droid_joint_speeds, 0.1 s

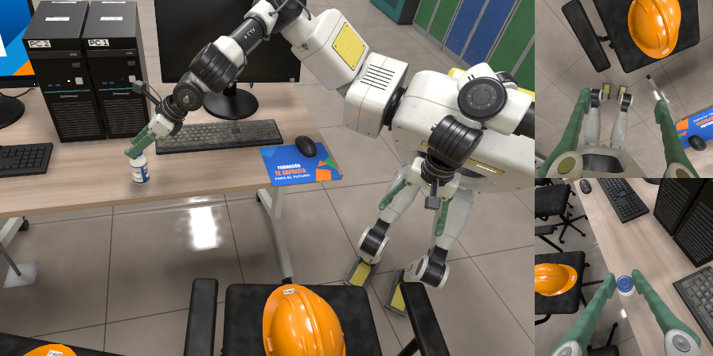R joints 19 134 8 89 -61 -1 -6, 655 -754 151, 31 -57 -76, -88 -48 0, 32. L joints 170 -3 -87 98 -83 40 -165, 450 -55 149, -8 -1 -100, 0 -100 0, 124. Torso joints 149. Camera 1159 -101 803, -65 -32 -69, -52 85 9

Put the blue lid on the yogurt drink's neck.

[0.65, -0.14, -0.16, 0.95, -0.35, -0.24, 0.43, 0.84, 0.01, -0.02, 0.00, -0.02, 0.00, 0.00, 0.00, 0.00, 0.000]
